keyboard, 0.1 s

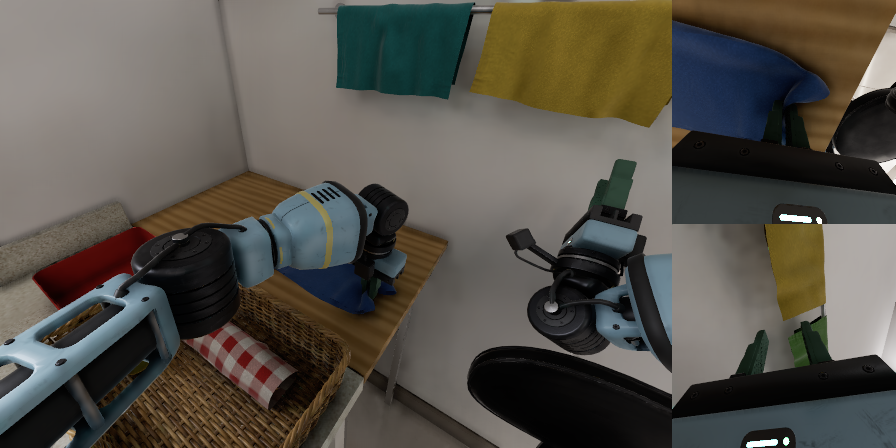R 386 187 375, 45 -62 65, -35 -79 -50, 45. L 71 479 439, -2 100 3, 79 4 -61, 7. Base. Head 10 35. Camera 1392, 0 57 82, 100 0 0

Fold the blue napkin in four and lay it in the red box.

-
